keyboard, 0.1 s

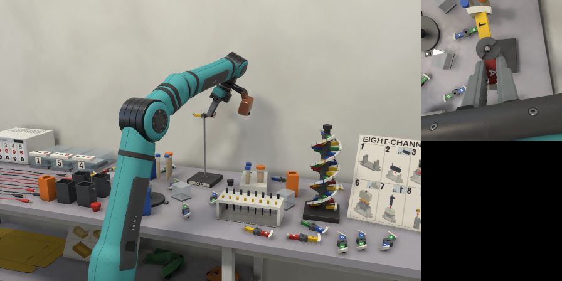R -5 285 1561, -44 89 14, 30 0 95, 13. Base. Camera 590, 0 25 97, 100 1 0

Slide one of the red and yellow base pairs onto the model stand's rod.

> f7 q1 x13
